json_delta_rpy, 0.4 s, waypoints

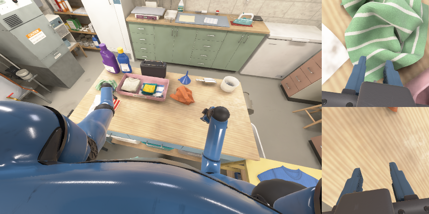R 487 -209 166, 43 0 -90, 80 -46 38, 51. L 635 628 24, 38 44 -82, 75 -66 0, 34. Base. Camera 98 15 816, 52 11 -85, 21 -98 0

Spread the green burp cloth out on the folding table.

{"right": {"position": {"x": -0.1, "y": 0.0, "z": 0.0}}, "left": {"position": {"x": 8.9, "y": 10.3, "z": 7.2}, "rotation": {"roll": 3.2, "pitch": -3.1, "yaw": -3.3}, "grip": 0.60}, "base": {"forward": 0.0, "left": 0.1, "turn_left": 0.0}}
